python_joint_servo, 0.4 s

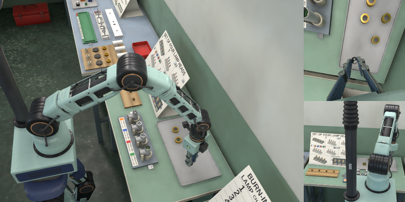R joints 10 52 -1 88 1 40 50, 579 -103 83, 0 0 -100, 87 49 0, 22. Torso joints 436. Base. Camera 203 -697 1182, 20 65 -73, 97 -25 4
arm.servo_j([0.175, 0.904, -0.013, 1.528, 0.013, 0.706, 0.867])
arm.gripper.move(0.022)
torso.move(0.436)
base.move(0.000, 0.000, 0.000)

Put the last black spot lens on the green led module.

arm.servo_j([0.196, 0.761, 0.078, 1.765, -0.089, 0.627, 0.704])
arm.gripper.move(0.012)
